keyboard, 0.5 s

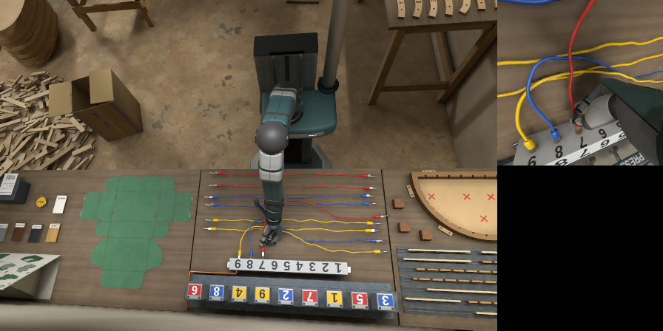R -121 1353 183, -59 43 -69, 61 79 -3, 0, tips 16 37 125, 18 53 126, 6 44 72. Base. Camera 1388, -13 92 37, 99 14 0

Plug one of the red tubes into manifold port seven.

> a2 r3 s19 thumb 1 2 -1 index 0 -1 0 middle 0 0 -5
